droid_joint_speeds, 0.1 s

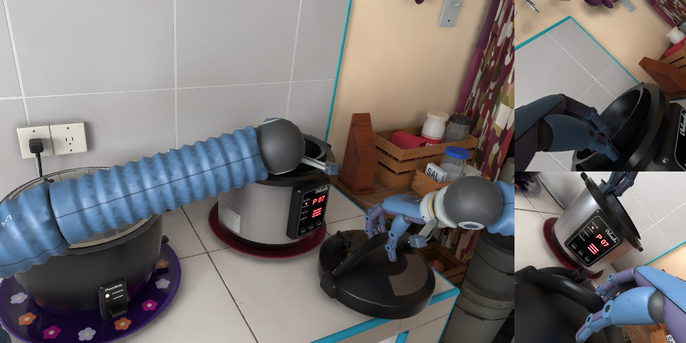R joints 133 61 -107 129 -110 64 -124, 644 -225 1046, 21 -2 -98, 93 31 19, 41, tips 15 14 144, 23 70 142, 6 70 142, -10 71 137. L joints 113 33 -80 110 45 -73 68, 784 -14 1174, 51 -12 -85, -82 22 -53, 9, tips 16 -25 144, 24 -48 142, 7 -49 141, -10 -53 137. Torso joints 235. Camera 40 225 1565, 85 -22 -47, -21 -97 8

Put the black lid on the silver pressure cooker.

[-0.09, 0.01, -0.02, 0.05, -0.13, -0.03, 0.07, 0.70, 0.001, 0.016, 0.001, 0.000, 0.000, 0.000, 0.000, 0.051, 0.001, -0.010, 0.042, 0.001, 0.06, -0.02, 0.05, -0.04, 0.08, -0.04, -0.06, 0.78, -0.011, 0.039, 0.000, -0.003, -0.048, -0.003, -0.012, -0.039, -0.003, 0.000, -0.038, 0.001, 0.000]
